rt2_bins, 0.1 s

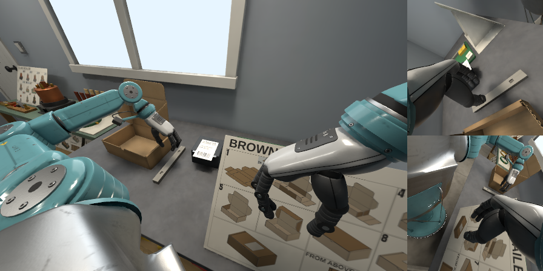R 338 62 1037, -7 -28 -96, -25 93 -26, 40, tips 15 20 125, 21 74 126, 4 75 125. L 327 482 904, 7 8 -99, -55 83 3, 33, tips 15 -23 125, 21 -71 126, 4 -71 125. Base. Head 51 35. Camera 180 69 1249, 51 64 -58, 78 -62 0

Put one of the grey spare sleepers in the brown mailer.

0 128 128 128 128 128 128 149 128 128 128 128 128 128 128 128 128 128 128 122 130 127 125 168 128 128 128 128 128 128 128 128 128 128 128 128 128 128
